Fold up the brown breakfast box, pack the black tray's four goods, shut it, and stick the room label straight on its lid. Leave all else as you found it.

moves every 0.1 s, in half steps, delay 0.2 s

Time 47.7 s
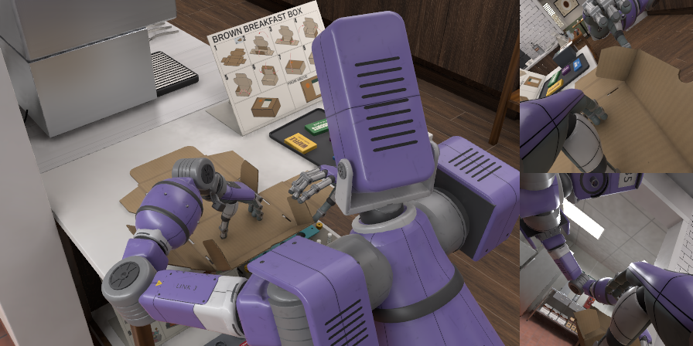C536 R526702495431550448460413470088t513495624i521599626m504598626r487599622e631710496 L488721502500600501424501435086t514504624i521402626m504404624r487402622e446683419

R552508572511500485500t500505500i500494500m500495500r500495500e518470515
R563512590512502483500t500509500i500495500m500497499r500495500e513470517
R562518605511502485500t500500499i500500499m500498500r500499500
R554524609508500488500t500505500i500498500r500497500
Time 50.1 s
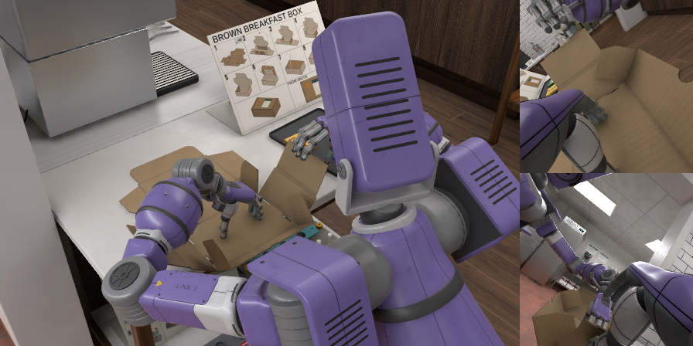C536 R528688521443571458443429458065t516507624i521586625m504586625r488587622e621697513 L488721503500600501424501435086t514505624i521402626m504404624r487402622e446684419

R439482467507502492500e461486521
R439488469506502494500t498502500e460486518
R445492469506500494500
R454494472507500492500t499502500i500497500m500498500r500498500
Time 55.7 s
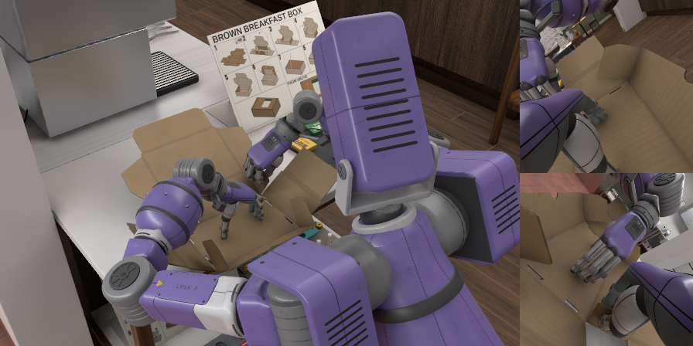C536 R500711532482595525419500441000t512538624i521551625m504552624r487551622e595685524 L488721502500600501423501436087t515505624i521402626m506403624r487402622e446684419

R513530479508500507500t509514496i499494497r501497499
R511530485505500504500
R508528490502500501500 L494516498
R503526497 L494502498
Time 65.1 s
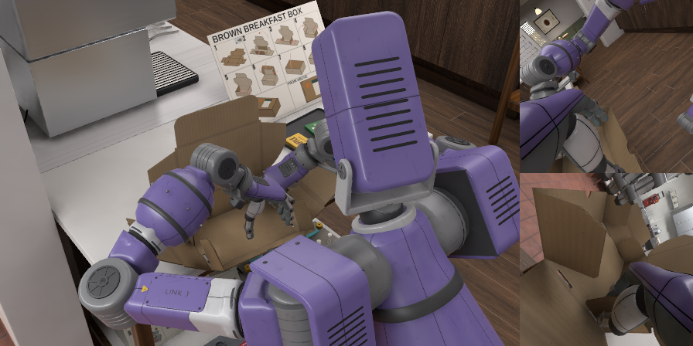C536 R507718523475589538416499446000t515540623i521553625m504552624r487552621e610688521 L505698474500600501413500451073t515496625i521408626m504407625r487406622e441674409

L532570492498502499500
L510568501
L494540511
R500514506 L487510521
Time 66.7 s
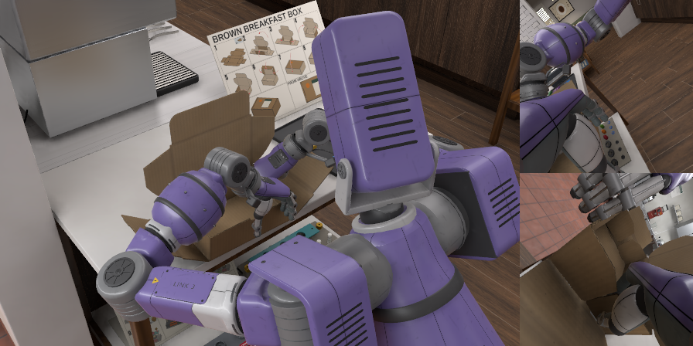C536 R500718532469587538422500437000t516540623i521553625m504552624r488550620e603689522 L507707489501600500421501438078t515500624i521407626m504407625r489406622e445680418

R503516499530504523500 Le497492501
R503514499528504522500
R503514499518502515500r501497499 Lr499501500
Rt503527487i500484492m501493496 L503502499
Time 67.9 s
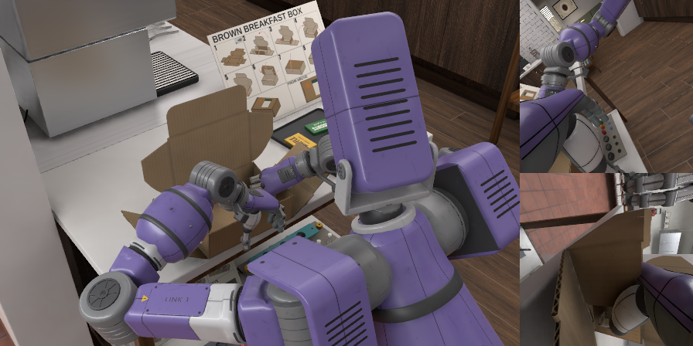C536 R500718532455566560420500440000t514540623i517553625m504552625r488551621e613694518 L499708477502600501424502435075t515498624i521408626m504408625r487409621e440679402

L398510422525500470500t500504500i500499500m500501500
L398510426525500470500m500499500
L400512427523500470500
L402512427523500470500
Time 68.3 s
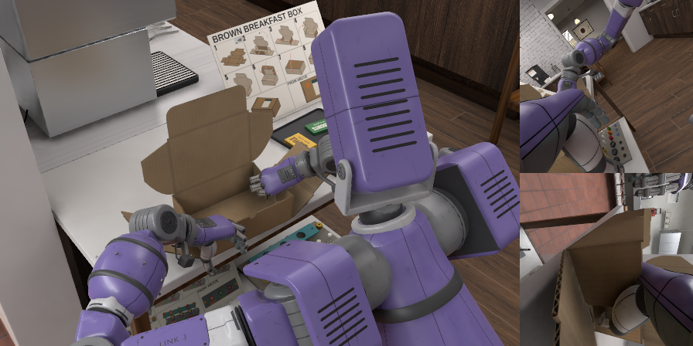C536 R500718532455566560420500440000t514540623i517553625m504552625r488551621e613694518 L479709460517597515426523437062t515490625i521413626m504412625r487410621e442676368

L397512423525500470500
L398512432524500472500
L410510480518500479500
L416508529511502487500e477558564
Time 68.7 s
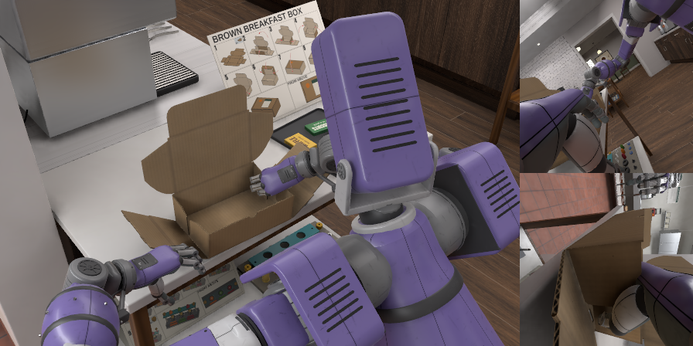C536 R500718532455566560420499440000t514541623i517553625m504552625r488551621e613694518 L459711445537587533434550443070t515495625i521411626m504411625r487410621e448668351

L422506571e470566595
L427502587e470556614
L442502580
L461502559
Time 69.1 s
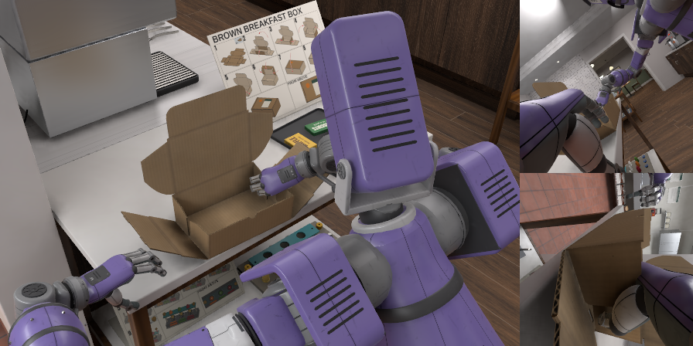C536 R500718532455566560420500440000t514541623i517553625m504552625r488551621e613693518 L440711448546579541440562449070t515495625i521411626m504411625r487410621e444677362

L480502535
hold
hold
hold
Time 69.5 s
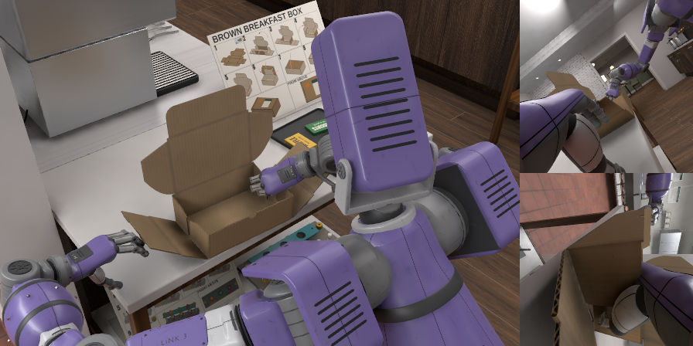C536 R500718532455566560420500440000t514541623i517553625m504552625r488551621e613693518 L431712460547579540440561449070t515495625i521411626m504411625r487410621e441683379

L488496530501506498500
L478490552501512498500
L492480550501510496500
L511470529504504495500
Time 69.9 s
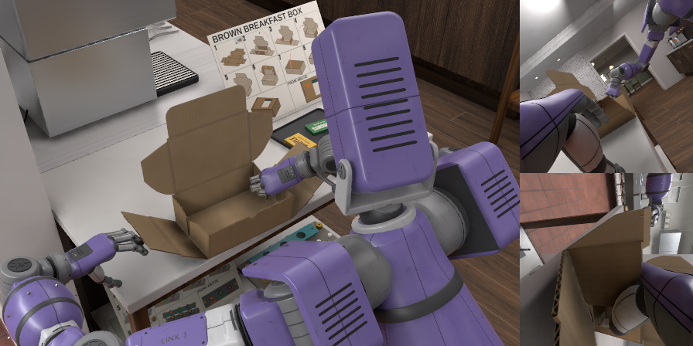C536 R500718532455566560420500440000t514541623i517553625m504552625r488551621e613693518 L430711462547579540439562450070t515495625i521411626m504411625r487410621e441684383

L525462519507500492500
L530462523508500488500
R503518499507500504500 L537464529511500487500e505518497
L540468530511500487500e510530501
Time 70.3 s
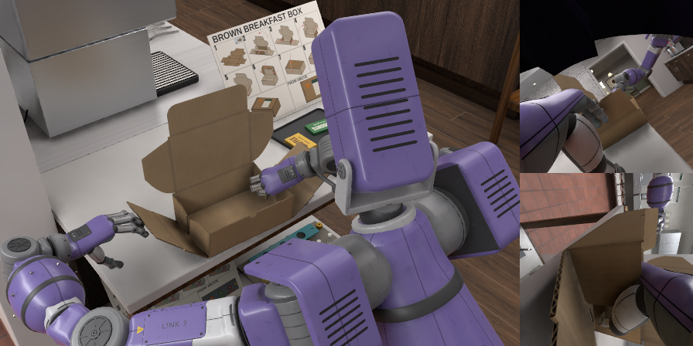C536 R500718532455566560420500440000t514541623i517553625m504552625r488551621e613693518 L431705469552576540440566454070t515495625i521411626m504411625r487410621e441684391

L543472529508500490500e510528501
L544474532e509524505
L546476534
L544480534501500498500
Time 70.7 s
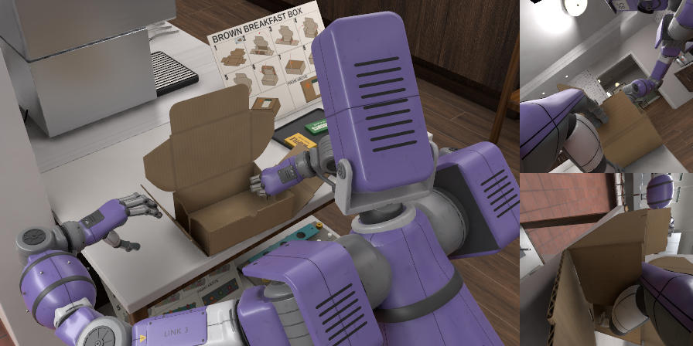C536 R500718532455566560420500440000t514541623i517553625m504552625r488551621e613693518 L440698475558568544446573459070t515495625i521411626m504411625r487410621e442688391

L544484532
L541490528
L534500524
L530506523
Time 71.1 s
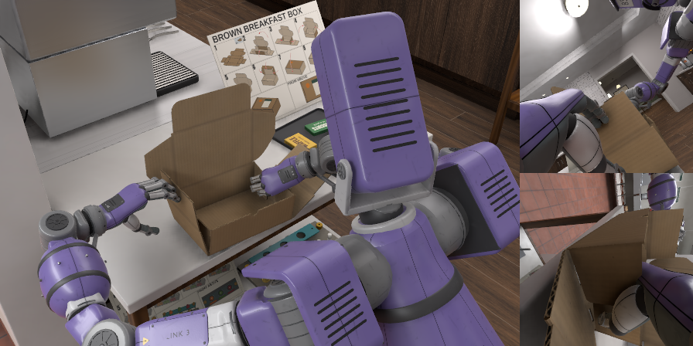C536 R500718532455565560420500440000t514541623i517553625m504552625r488550621e613694518 L449693482559567545447574459069t515495625i521411626m504411625r487410621e443691393

L528512522
L528516522i500499499
L528520522
L528526522e504508506
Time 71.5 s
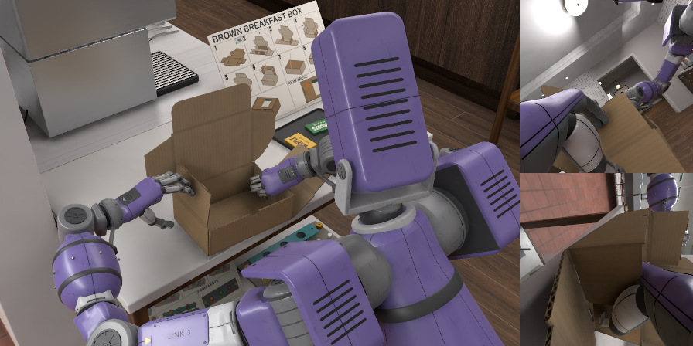C536 R500718532455565560420500440000t514541623i517553625m504552625r488550621e613694518 L456694487559567545447574459069t515495625i521411626m504411625r487410621e444693394

L527530520e507510504
L522532516e507514504
L519534513496500507500i500500501
L513532511491500514500t500498500i500505501m500503501r500503500
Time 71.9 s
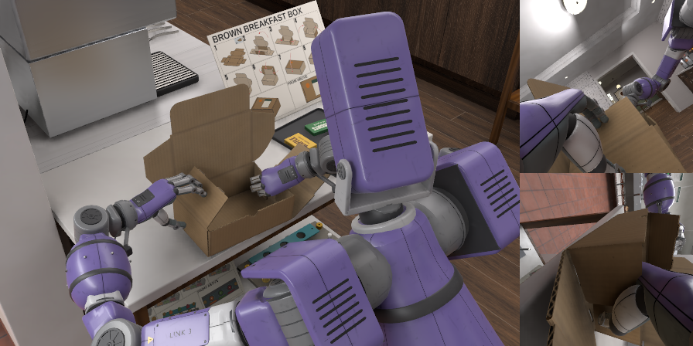C536 R500718532455566560420500440000t514541623i517553625m504552625r488550621e613694518 L462699491559567545447574459069t515495625i521410625m504411625r487410621e445695396

L509522509484500522500t500496500i500507501m500505501r500506500
L508512507478500527500t500501500i500504500
L508508507475500530500t500501500i500499500m501500500r500504500
L508508507477500530500t500493500i500502500m500501500r500503500
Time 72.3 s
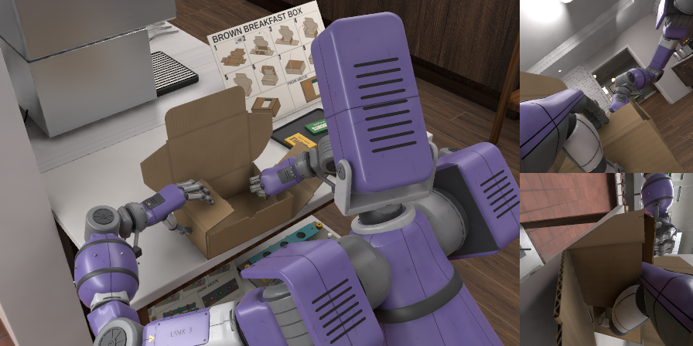C536 R500718532455566561420500440000t514541623i517553625m504552625r488551621e613694518 L464705493553574541441567455066t515494625i521414626m504413625r487413621e445695397

L504508506482500523500i500502500
L503510503485500518500
L501512503488500517500t500494500i500504500m500504500r500503500
L501510503489500515500i500505500m500505500r500503500
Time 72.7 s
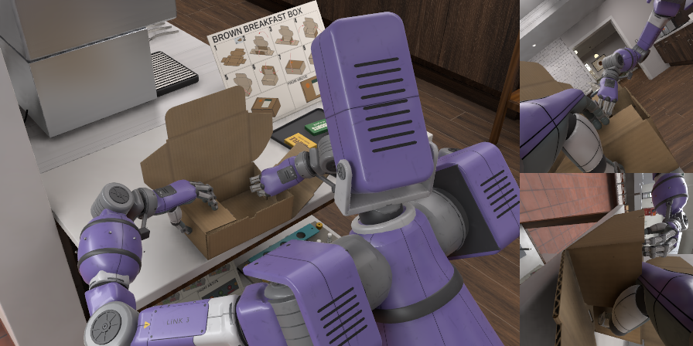C536 R500718532455566561420500441000t514541623i517553625m504552625r488551621e613694518 L465707494537589528429546446062t515491625i521415626m504414626r487418621e443689400

L503510503489500515500t501495499i500505499m500505499r500504500
L501514503489500515500i500505499m500505499r500503500
L500516500492500512500t500494500i500505500m500505500r500503500
L496520499493500508500t500494500i500505500m500505500r500503500e497490501
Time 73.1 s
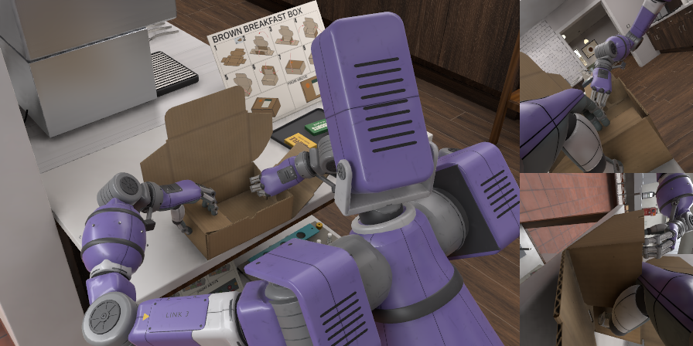C536 R500718532455566561420500441000t514541623i517553625m504552625r488551621e613694518 L465709494526594520425533443055t515487624i521419625m504417625r487421621e442686402

L494520498494500506500m500504500r500503500
L494520498493500508500t500494500i500505500m500504500
L496520499489500513500i500505500m500504500
L498518499485500520500t500495500m500504500
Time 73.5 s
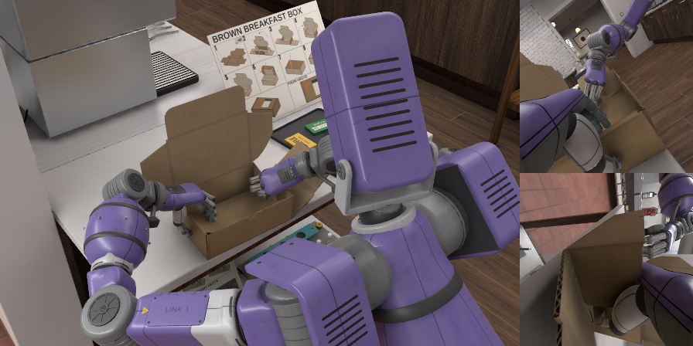C536 R500718532455566561420500441000t514541623i517553625m504552625r488551621e613694518 L465712493519597514423524441046t515483624i521423625m504422625r487424621e442683403

L497518501482500523500t500495499i500504499m500504499
L497518501482500523500t500495499i500504499
L497518501482500523500i500504500m500503500
L498514499485500520500t500496499i500504500m500503500r500501500
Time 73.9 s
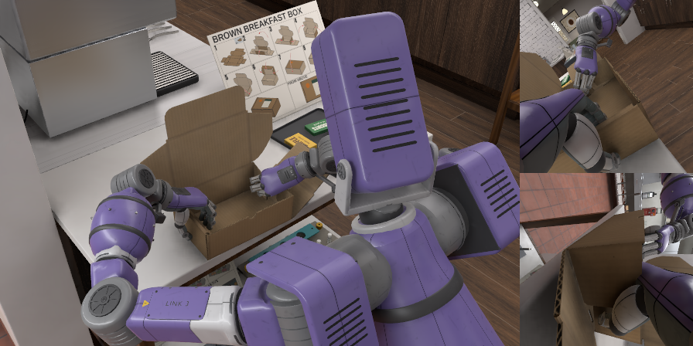C536 R500718532455566561420500441000t514541623i517553625m504552625r488551621e613694518 L463716492506600505421508440035t515477624i521427625m504426625r487426621e442681406

L496510499496500507500t500496500i500504500m500503500
L495504496506500494500t500496500i500504500m500503500
L491502495511500487500t500495499i500505499m500504500r500501500
L491502495511500485500t501494499i500507499m500505500
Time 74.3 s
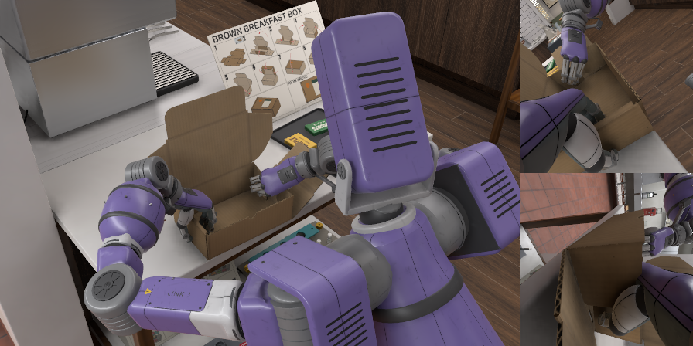C536 R500718532455566561420500441000t514541623i517553625m504552625r488551621e613694518 L463719492494600495421492440028t515472623i521430625m504429625r487426621e442679410

L491502497511500485500t501494499i500509499m500506499r500501500
L491500497511498485500t501494498i500509498m500507498r500501500
L491500495511498485500t500492498i499511498m500508498r500502500
L489500494511500485500t500492498i499512497m500509497
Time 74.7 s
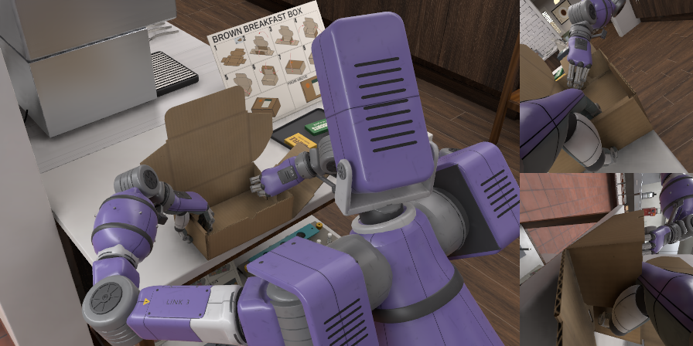C536 R500718532455566561420500440000t514541623i517553625m504552625r488551621e613694518 L462719492504600503420505440024t516469623i521430625m504429626r487427621e442682406

L491500497508500490500t501492498i499513497r500502500
Lt501492498m501509497r500502500
L496500501t501491498i500513496m501509497
Lt501490497i500513496m501509497r500502500
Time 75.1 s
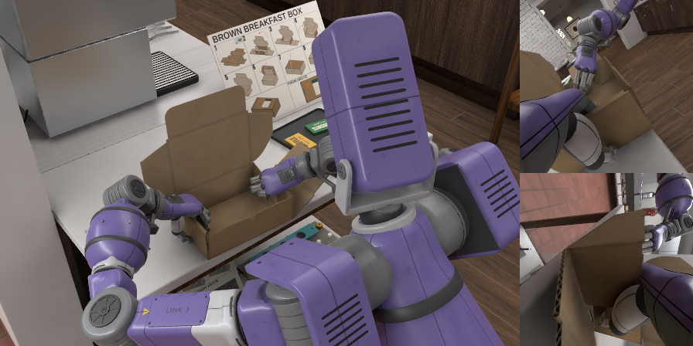C536 R500718532455565561420500440000t514541623i517553625m504552625r488551621e613694517 L461719491513599510421517441019t516466622i521432626m504431625r487429621e442685403

Lt501489497i500513496r500502500
Lt501488496i499513496m500508497r500502500
Lt501487496m500508497r500503500
L499500502497500503500t501486495i499513496
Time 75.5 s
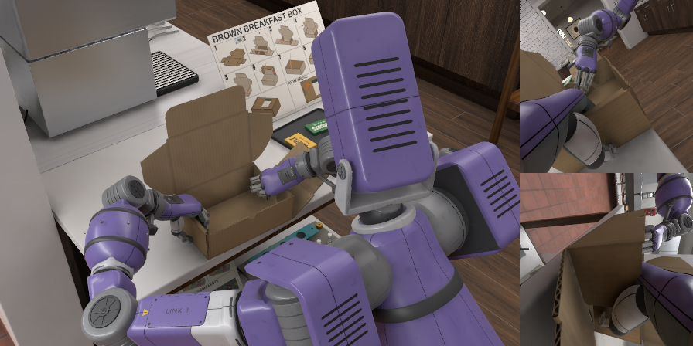C536 R500718532455565561420500440000t514541623i517553625m504552625r488551621e613694517 L461719491513599510421517440013t516464622i521436625m505435625r487432621e442685402

L503502505489500515500t501485495i499513496m500508498r500503499
L508502507480500527500t501485495i499513496m500508498r501503499e497468533
L512502508475502532500t502483494
L510502508478502528500t502481492i500512496m500506498
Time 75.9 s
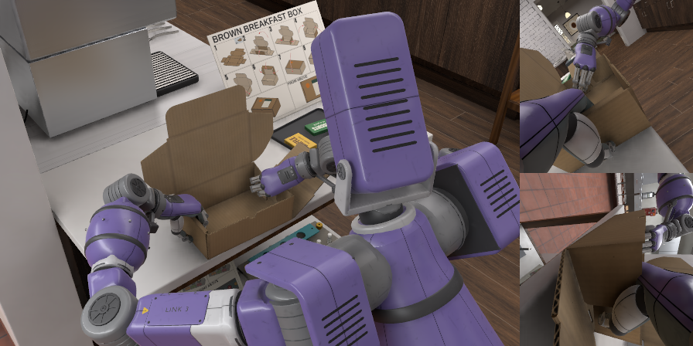C536 R500718532455565561420500441000t514541623i517553625m504552625r488551621e613694517 L461719491508599506421511440006t516461621i521441624m504439624r487435621e442683404

L505502504492500510500t503478490m500506498r500501500
L502500501507500492500t503476489i500513495m500506498
L499500497512500483500t503474488m500507498r500501500
L498500499513500481500t503473487i499514494r500502500
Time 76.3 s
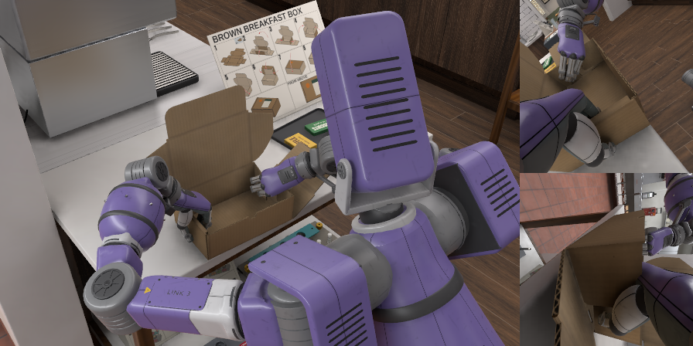C536 R500718532455565561420500441000t514541623i517553625m504552625r488551621e613694517 L461719491491599494421489440005t515462622i520443624m504442624r488437620e442678410

L498500499513500481500t504473487i499516494m501509497
L496500499514500484500t504472486i500517493m501510496r500502500
L496500499514500484500
L496500499511500485500t504471485i500519491m500511494r500502500
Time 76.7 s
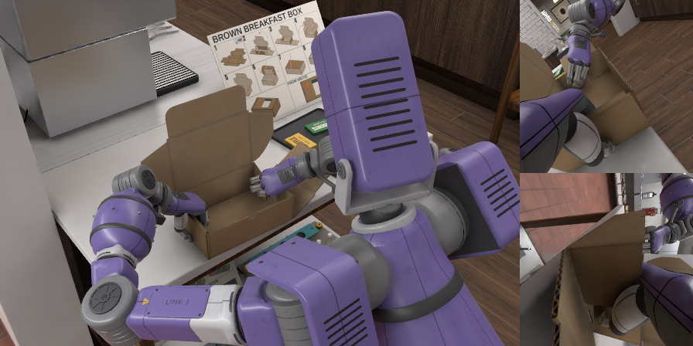C536 R500718532455565561420500441000t514541623i517553625m504552625r488551621e613694517 L461719491504600503420505440004t515461622i519443624m504442625r488439620e442681405

hold
L500500500501500496500t503469484i495519491m501512494r500503499
hold
L500502500t501467482i491520490r500503499
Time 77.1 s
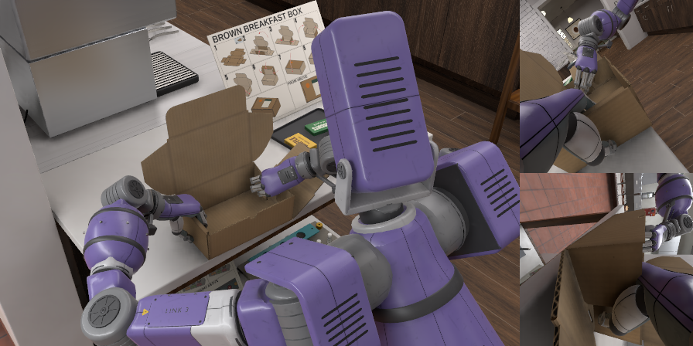C536 R500718532455565561420500440000t514541623i517553625m504552625r488551621e613694517 L461719491513599510421517441003t518461622i529444624m504442625r488440621e442684402

hold
Lt502467481i495523489m500513493r500504499
Lt505466481m500514493r501505498
L501502503495500509500t504473486i500519491m500512494r501504499
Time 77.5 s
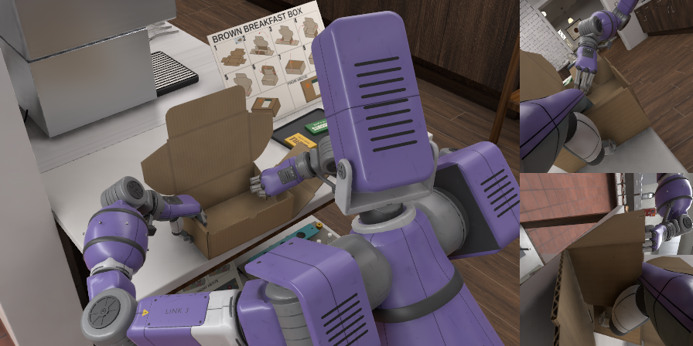C536 R500718532455565561420500440000t514541623i517553625m504552625r488551621e613694517 L461719490514599510421517441003t516460622i521442625m505442625r488440621e442684402

L505504504485500520500t503480491i500514494m500509495r500503499
L507504504478498527500t502485494i499511495m500508496r500502500
L509506505477498530500t501488496i497509496m500506497r500501500e498468537
L507508504477500530500t501490497i498507498m500505498
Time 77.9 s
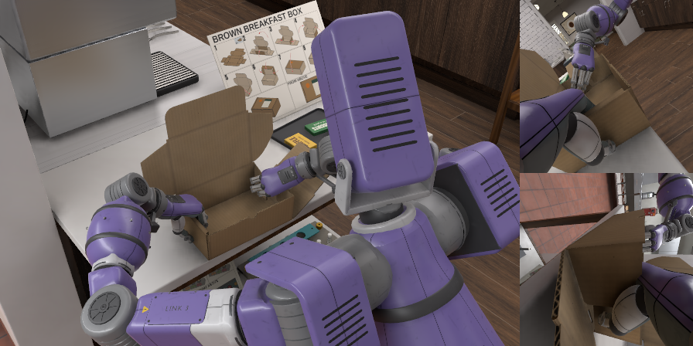C536 R500718532455565561420500440000t514541623i517553625m504552625r488551621e613694517 L461719490507600506420509441003t516461622i523443625m504442625r488440621e442683404

L507510504475500530500t501491498i499505499m500504499
L503512503482498521500t501495498i500502499m500502499
L501510503492498512500t501499499i501500499m500499500
L498510499497500503500t501499499i501498500m500498500r500498500
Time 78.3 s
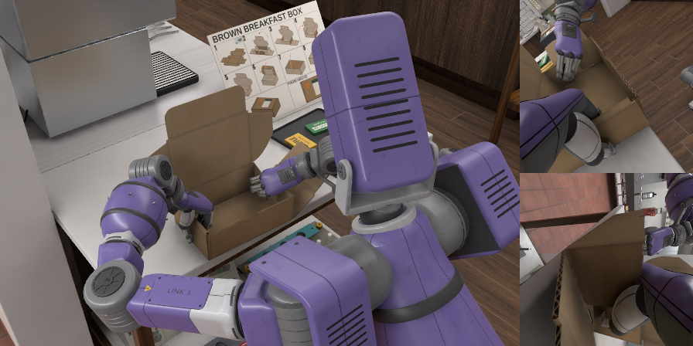C536 R500718532455565561420500440000t514541623i517553625m504552625r488551621e613694517 L462719491486598489422482441005t515464624i520444625m504443624r488441621e442677412

L498508499
Lt500500499i500498500m500498500r500498500
Lt500502500i500497500m500497500r500497500
Lt500510501i500489501m500490501r500491500
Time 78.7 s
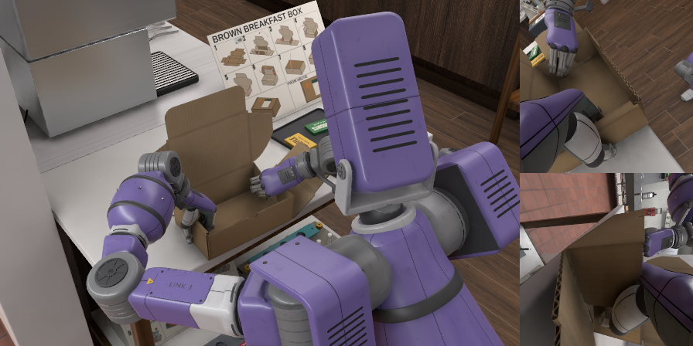C536 R500718532455565561420500440000t514541623i517553625m504552625r488551621e613694517 L462720491481597485423476441008t515465623i521442624m504441624r488440621e442676414

Lt500518501i500480501m500486501r500488501
Lt500519501i500471501m501481502r500487501
Lt500518500i499465499m501474500r500485501
Lt500516500i499461497m501471500r500483500
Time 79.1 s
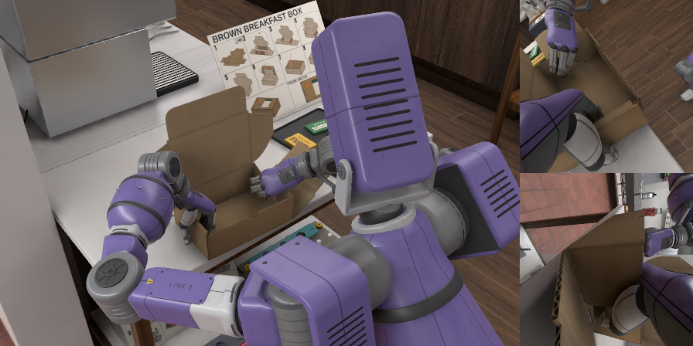C536 R500718532455566561420500440000t514541623i517553625m504552625r488551621e613694517 L462720490481597485423476441024t515474624i521437623m504434624r488431621e442676414

Lt500517500i499459494m500467498r500481500
Lt500513500i499461492m500471497r500485499
Li500469491m500476497
Li501490496m500481498
